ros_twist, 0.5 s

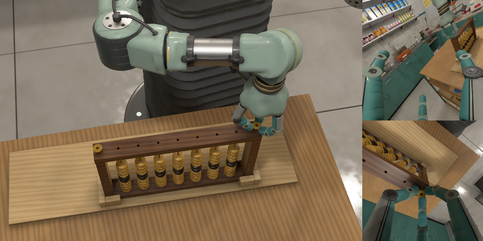R 536 -60 1058, 0 0 -100, 13 99 0, 14, tips 0 -17 146, 12 6 144, -13 7 145. L 463 328 1140, 67 -74 -7, -74 -67 -4, 142, tips 0 82 147, 71 -41 147, -71 -41 147. Camera 1042 -401 2013, -50 17 -85, 31 95 0

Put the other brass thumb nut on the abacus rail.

right_twist: {linear: {x: 0.000, y: 0.002, z: 0.000}, angular: {x: 0.00, y: 0.00, z: -0.24}}
right_gripper: {position: 0.000}
right_thumb: {thumb_x: 0.000, thumb_y: 0.000, thumb_z: 0.000}
right_index: {index_x: 0.000, index_y: 0.000, index_z: 0.000}
right_middle: {middle_x: 0.000, middle_y: -0.001, middle_z: -0.002}
left_twist: {linear: {x: 0.000, y: 0.000, z: 0.000}, angular: {x: 0.00, y: 0.00, z: 0.00}}
left_gripper: {position: 0.142}
left_thumb: {thumb_x: 0.000, thumb_y: 0.000, thumb_z: 0.000}
left_index: {index_x: 0.000, index_y: 0.000, index_z: 0.000}
left_middle: {middle_x: 0.000, middle_y: 0.000, middle_z: 0.000}
